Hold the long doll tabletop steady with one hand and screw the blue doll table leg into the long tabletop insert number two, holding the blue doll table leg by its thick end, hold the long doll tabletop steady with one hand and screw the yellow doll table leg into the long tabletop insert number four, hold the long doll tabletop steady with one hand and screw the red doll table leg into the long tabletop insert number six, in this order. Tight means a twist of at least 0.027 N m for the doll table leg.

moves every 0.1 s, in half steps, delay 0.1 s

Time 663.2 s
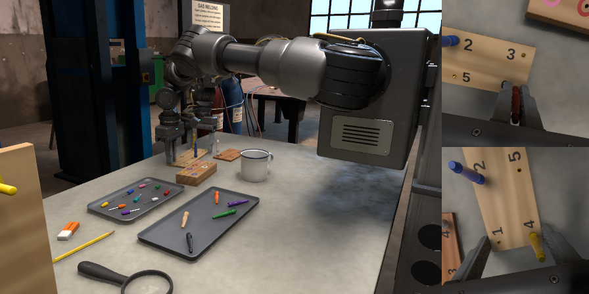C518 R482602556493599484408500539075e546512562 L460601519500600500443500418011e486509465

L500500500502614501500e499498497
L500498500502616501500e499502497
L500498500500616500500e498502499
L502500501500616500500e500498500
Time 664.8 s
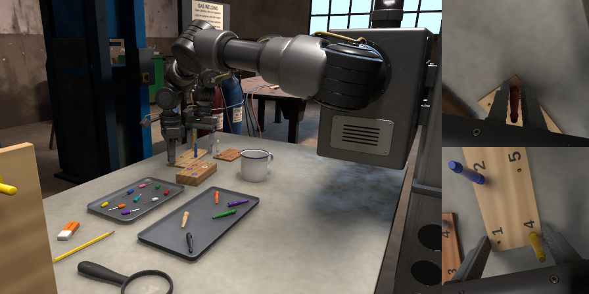C518 R482602556493599484408500538075e546512562 L460601519500600500462500593018e487507465

L501500498500386500500
L501498498500386500500
L501500498500384500500
L500500500500384500500
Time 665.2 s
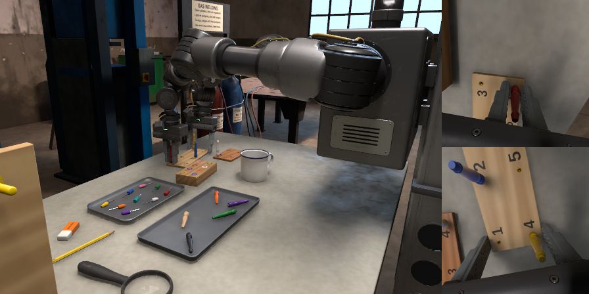C518 R482602556493599484408500538075e546512562 L460600519500600500407500537018e486512465

L500500500500386500500e497510501
L500500500500384500500
L500500500500384500500e500500500
L502500501500384500500e500496500
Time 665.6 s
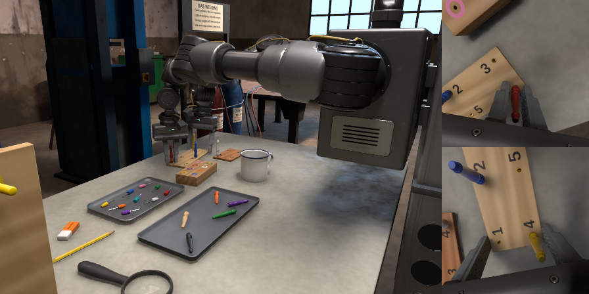C518 R482602556494599484408500538075e546512562 L460600519500600500410500457018e486515465

L502498501500384500500e498496499
L501498498500384500500e497498497
L499500497500386500500e497496497
L500500500500386500500
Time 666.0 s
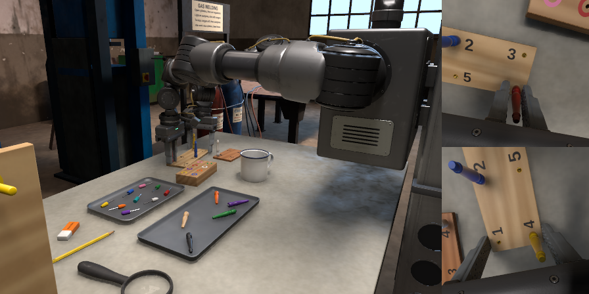C518 R482602556493599484408500538075e546512562 L460600519500600500480500402018e485515465

L500500500500384500500e502502501
L502500501500384500500e502496501
L500498500500386500500
L503498499500384500500e498500499
